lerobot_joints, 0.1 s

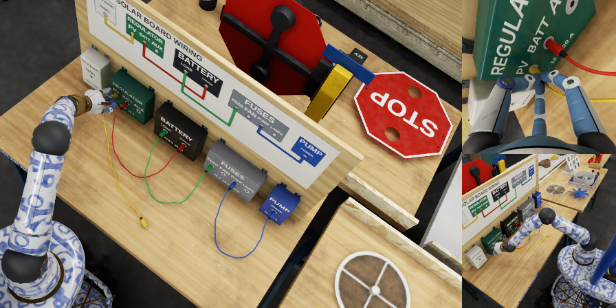R joints -23 48 14 92 75 -34 122, 684 270 86, 78 -2 -62, -62 1 -78, 3, tips 0 -5 143, 9 6 146, -9 8 146. Torso joints 551. Base. Camera -23 -411 1523, 49 12 -86, 55 -81 21
{"j1.pos": -23.0, "j2.pos": 48.1, "j3.pos": 13.6, "j4.pos": 92.2, "j5.pos": 74.8, "j6.pos": -33.8, "j7.pos": 121.5, "grip.pos": 2, "thumb_x.pos": 0.0, "thumb_y.pos": -5.2, "thumb_z.pos": 143.1, "index_x.pos": 8.7, "index_y.pos": 6.4, "index_z.pos": 146.2, "middle_x.pos": -9.1, "middle_y.pos": 7.6, "middle_z.pos": 146.1, "t1.pos": 551.4, "forward.pos": 0.0, "left.pos": 0.0, "turn_left.pos": 0.0}

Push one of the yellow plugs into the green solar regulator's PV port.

{"j1.pos": -22.6, "j2.pos": 49.3, "j3.pos": 13.2, "j4.pos": 90.0, "j5.pos": 74.7, "j6.pos": -33.4, "j7.pos": 120.8, "grip.pos": 0, "thumb_x.pos": 0.0, "thumb_y.pos": -3.9, "thumb_z.pos": 142.2, "index_x.pos": -4.1, "index_y.pos": -2.3, "index_z.pos": 139.3, "middle_x.pos": 2.1, "middle_y.pos": -1.3, "middle_z.pos": 139.2, "t1.pos": 551.4, "forward.pos": 0.1, "left.pos": 0.0, "turn_left.pos": 0.0}
